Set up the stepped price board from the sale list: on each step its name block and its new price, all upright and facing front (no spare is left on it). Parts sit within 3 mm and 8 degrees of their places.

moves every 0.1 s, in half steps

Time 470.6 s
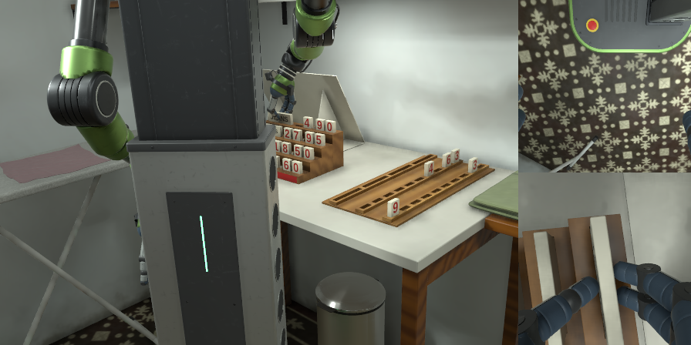C519 R515602682490592539575482563012t500486645i512516646m488516646e537526587 L431659540501600502473502404126t500575645i512426647m488426647e419546493

R499480497507500504500t500492500m500505500
R500472496517500507500
R503470495527500513500
R502472492537500516500t500498501
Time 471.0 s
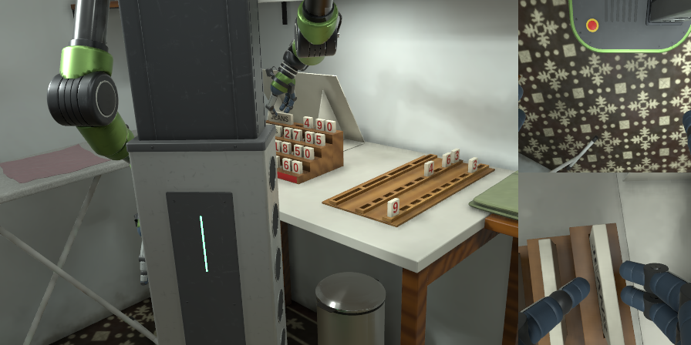C519 R514598682486587547576479561025t500479645i512521647m488520646e538531582 L431659540501600502473502404126t500575645i512426647m488426647e419546493

R502472492542500519500
R504472493546500521500
R504474493548500522500
R503468495546500521500
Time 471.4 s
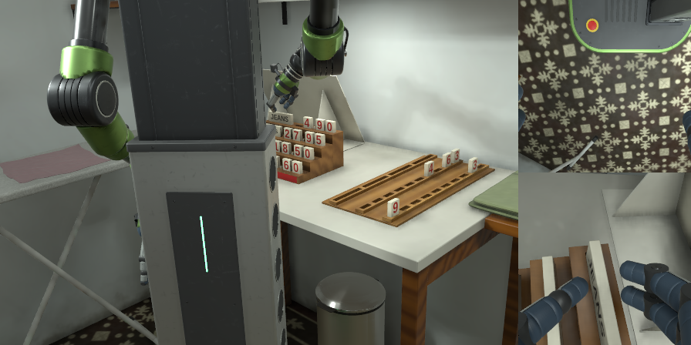C519 R515594681477571566579474556026t500478646i512521647m488521646e540541569 L431659540501600502473503404126t500575645i512426647m488426647e420546493

R503458495542500519500
R500432496536500513500
R500400496527500508500
R505372496519500503500
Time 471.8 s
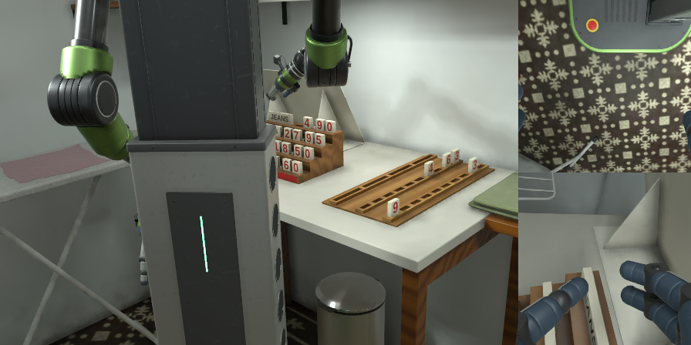C519 R515585681472557578581470551026t500478646i512521647m488521646e541547560 L431659540501600502473502404126t500575645i512426647m488426647e420546493

R514360492514500499500
R538380477511498492500
R571420459509494484500
R602464442508488477500
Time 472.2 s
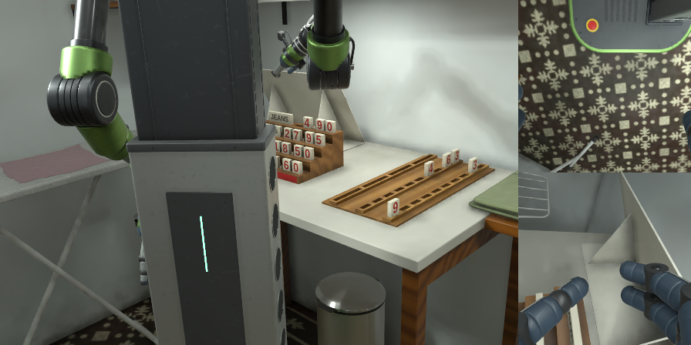C519 R521565678473552581578463550026t500478646i512521647m488521646e542548558 L431659540501600502473502404126t500575645i512426647m488426647e419546493

R620500431506484472500
R625522427505480466500
R626532425503478461500
R625536427503478458500
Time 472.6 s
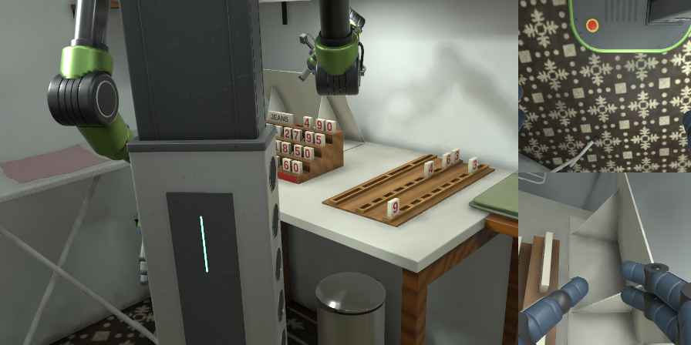C519 R541567667475554580564447556026t500478646i512521647m488521646e547550552 L431659540501600502473503404126t500575645i512426647m488426647e420546493

R623538426499476456500
R620538427497476455500
R617536428496476454500
R616536429494478453500
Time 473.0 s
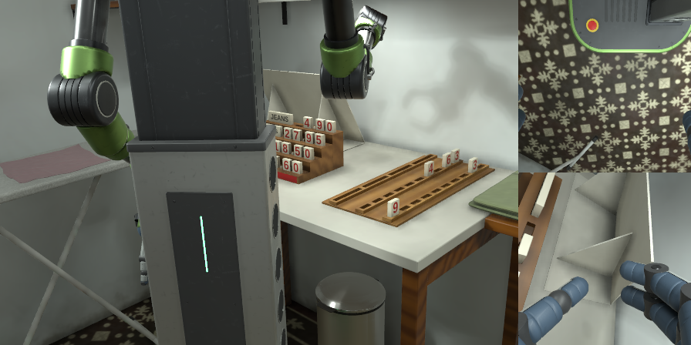C519 R561573656478560577542435563026t500478646i512521647m488521646e550552547 L431659540501600502473502404126t500575645i512426647m488426647e420546493

R614536430491478454500
R613536432491478454500
R611534431488476455500
R611534431486476456500
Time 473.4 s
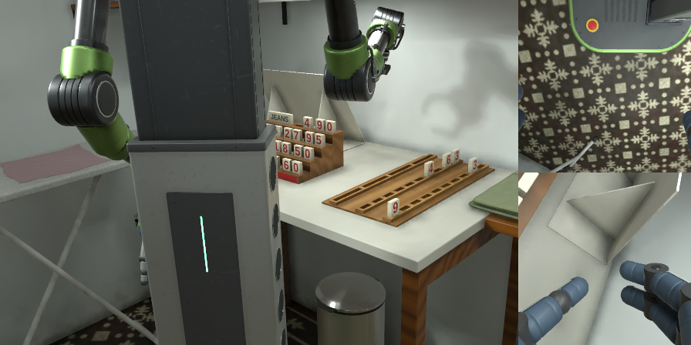C519 R579579645484568572517430570026t500478646i512521647m488521646e553552544 L431659540501600502473503404126t500575645i512426647m488426647e420546493

R614534430483474456500
R614536430482474458500
R615536428481472460500
R616536427478472461500
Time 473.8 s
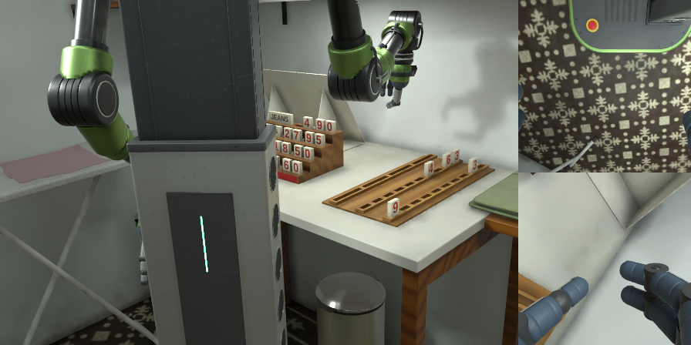C519 R597585634491577564491436576026t500478646i512521647m488521646e555552542 L431659540501600502473503404126t500575645i512426647m488426647e420546493

R618536426478472461500
R619536424477470462500
R621536425478470465500
R622538423477468467500
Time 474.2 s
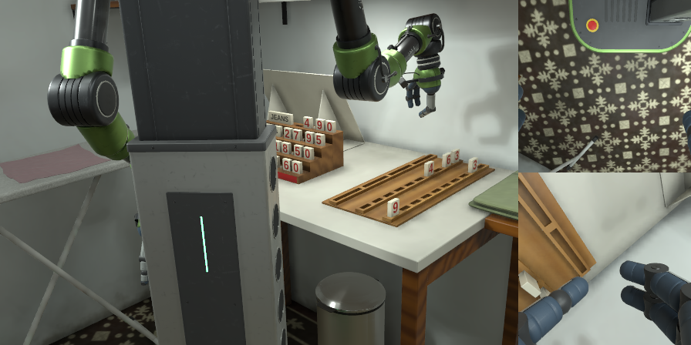C519 R617591623497584554467449579026t500478646i512521647m488521646e559552541 L431659540501600502473503404126t500575645i512426647m488426647e420546493

R624538424478468470500
R623542422480468471500
R620546422482468474500
R609560425484468475500
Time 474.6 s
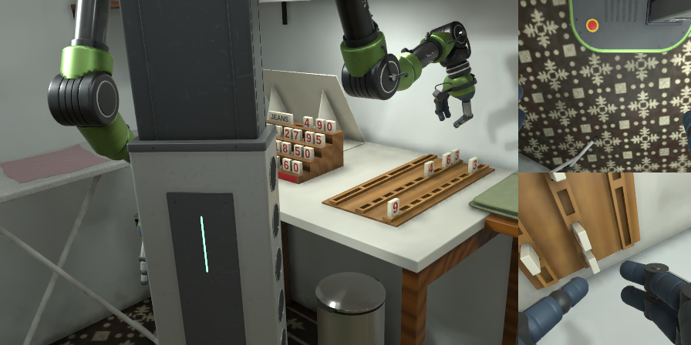C519 R636598611501590544447463576026t500478646i512521647m488521646e564551541 L431659540501600502473503404126t500575645i512426647m488426647e420546493

R596576434485470478500
R572582448480474482500
R542572469469480490500
R518558487459488496500
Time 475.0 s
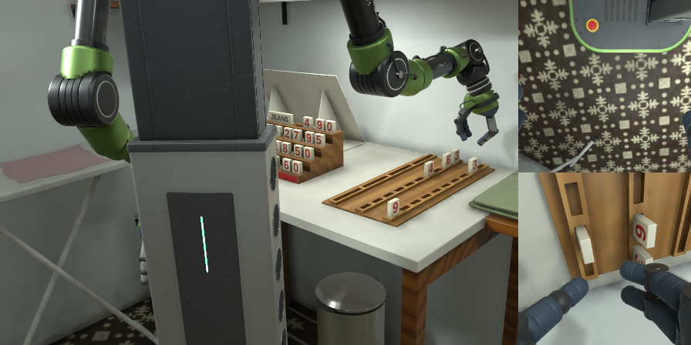C519 R648610603503594533434477571026t500478646i512521647m488521646e568550541 L431659539501600502473503404126t500575645i512426647m488426647e420546493

R504548500454494500500
R501540503458498502500
R499534502465500501500
R499522502477500501500
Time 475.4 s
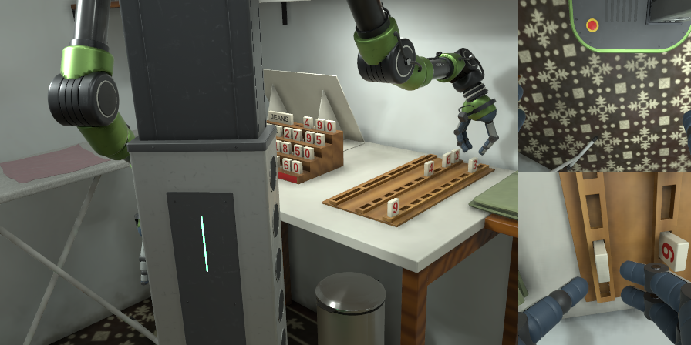C519 R648617603501599512433492574026t500478646i512521647m488521646e574544550 L431659540501600502473502404126t500575645i512426647m488426647e420546493

R498512499
hold
hold
hold
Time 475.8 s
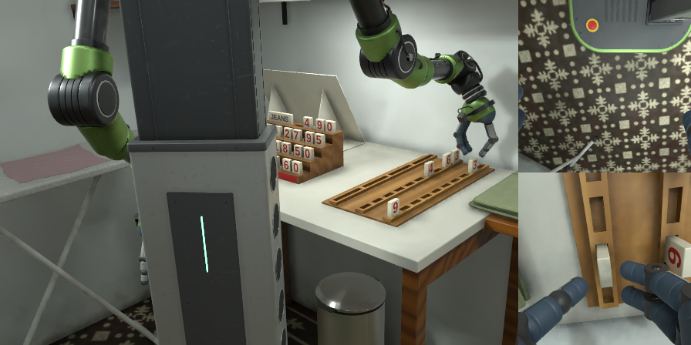C519 R648618603501600508433495574026t500478646i512521647m488521646e575543552 L431659539501600502473503404126t500575645i512426647m488426647e419546493

hold
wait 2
R496498498
R494498499
hold
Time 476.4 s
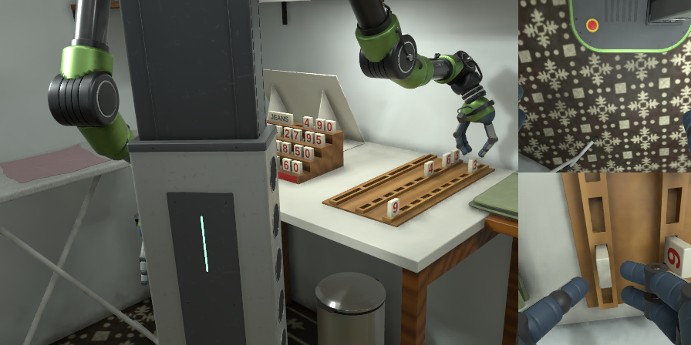C519 R648618603501600508433495574026t500478646i512521647m488521646e575543552 L431659540501600502473502404126t500575645i512426647m488426647e420546493

hold
hold
hold
R499514497499500502500
R501530498t500505500i500496500m500496500
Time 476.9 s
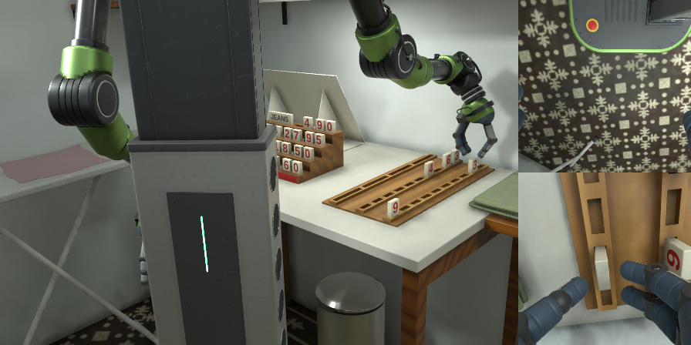C519 R648619603501600508433495574026t500478646i512521647m488521646e575543552 L431659540501600502473502404126t500575645i512426647m488426647e420546493

R501538498i500495500
R501534498t500506500m500496500
R499522497t500506500i500495500m500495500
Rt500506500i500495500
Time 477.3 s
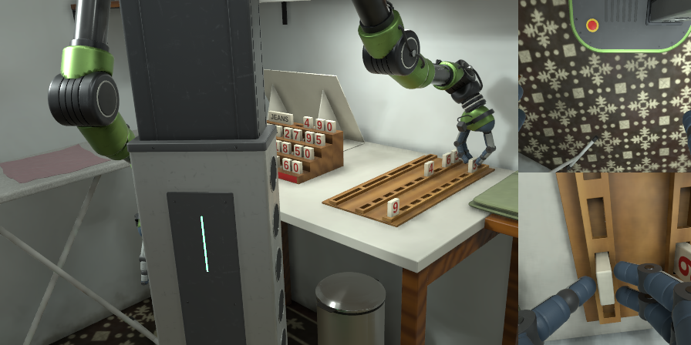C519 R648625603500600508433495574013t500485646i512515647m488515646e578541554 L431659540501600502473502404126t500575645i512426647m488426647e420546493

Rt500506500i500495500m500495500
R498496499t500506500i500495500m500495500
R496480500505502498500t500506498i500496499m500496499
R492460502511504497500t500517491i500487494m500488494
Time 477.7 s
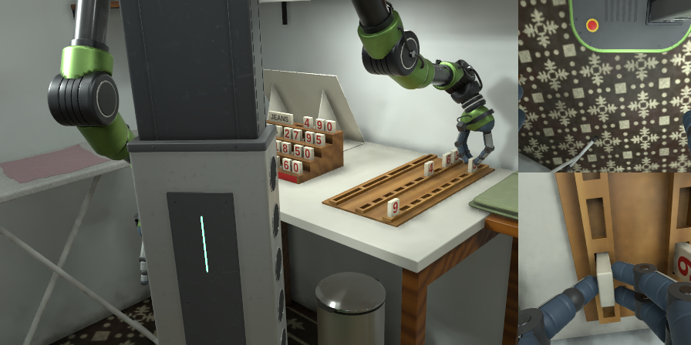C519 R648624603501600509433494574008t500488646i512513647m488514647e577541554 L431659540501600502473502404126t500575645i512426647m488426647e419546493

R474446511521510495500t500527483i500479489m500479489
R452438521528516495500t500529481i500476487m500476487
R420440538527526497500i500475487m500476488
R396442552522532501500t500527483
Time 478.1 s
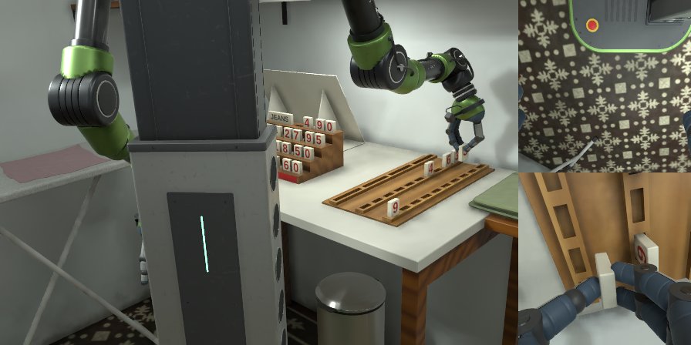C519 R640615607505597522441485579005t500491644i512513646m488513646e569547547 L431659539501600502473503404126t500575645i512426647m488426647e419546493

R379448562520538504500t500527484
R375454566519540506500
R372458567520542509500
R372460567522544510500
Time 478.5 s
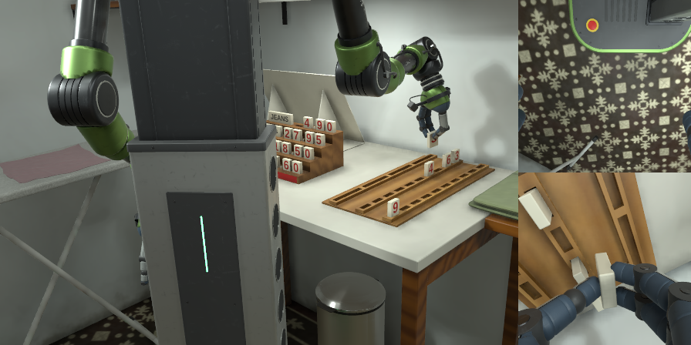C519 R621607618508595531460475588005t500491644i512513646m488513646e560550546 L431659540501600502473502404126t500575645i512426647m488426647e419546493

R374460563525544509500
R377462562526544510500
R380464560526542510500
R382464561528542511500
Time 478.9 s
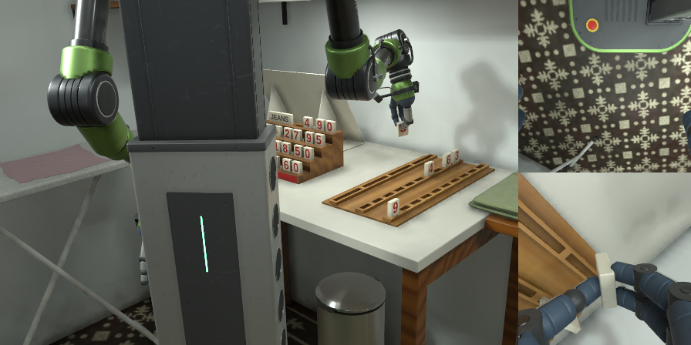C519 R604602627512591540480462591005t500491644i512513646m488513646e554552544 L431659540501600502473502404126t500575645i512426647m488426647e419546493

R383464559527542513500
R382464561527542513500
R380464560525542513500
R379464562524542515500
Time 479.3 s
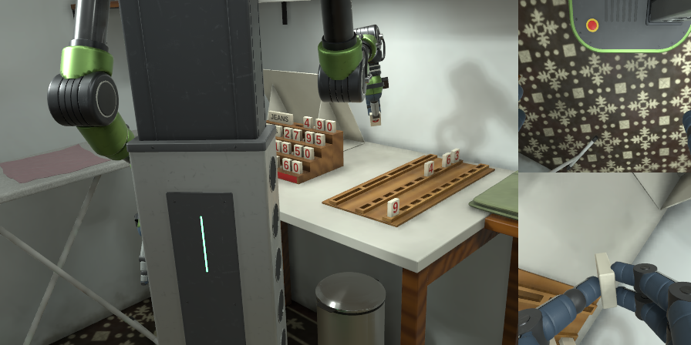C519 R583596638519584551507448585005t500491644i512513646m488513646e548553544 L431659540501600502473502404126t500575645i512426647m488426647e419546493

R377462562521544516500
R374460563520544518500
R371458564514544519500
R369460565512544520500
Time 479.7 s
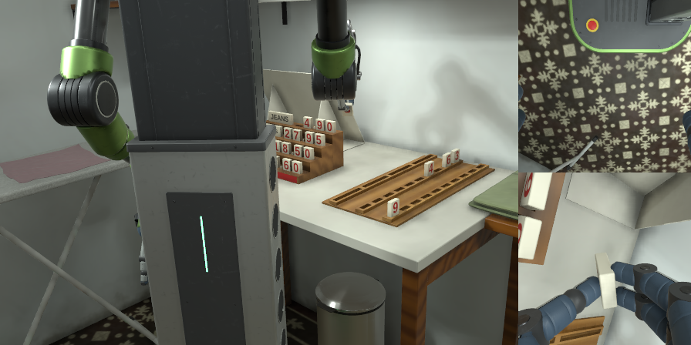C519 R563589649524581554531441575005t500491644i512513646m488513646e544552547 L431659540501600502473502404126t500575645i512426647m488426647e419546493

R370458566507544520500
R369460565503544520500
R368464566500542521500
R369476565497540519500
